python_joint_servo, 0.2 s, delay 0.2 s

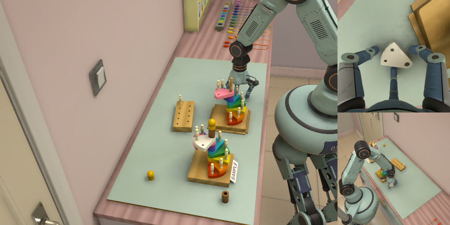R joints 138 35 126 15 28 -53, -333 -263 26, 0 0 -100, -16 -99 0, 70, tips 0 -45 147, 40 23 147, -32 19 147. Torso joints 205. Base. Camera 797 -948 978, -75 23 -62, 35 94 -7
arm.servo_j([2.417, 0.603, 2.194, 0.263, 0.494, -0.931])
arm.gripper.move(0.070)
arm.move_thumb(0.000, -0.045, 0.147)
arm.move_index(0.040, 0.023, 0.147)
arm.move_middle(-0.032, 0.019, 0.147)
torso.move(0.205)
base.move(0.000, 0.000, 0.000)

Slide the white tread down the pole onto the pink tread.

arm.gripper.move(0.054)
arm.move_thumb(0.000, -0.036, 0.147)
arm.move_index(0.033, 0.019, 0.147)
arm.move_middle(-0.024, 0.014, 0.147)
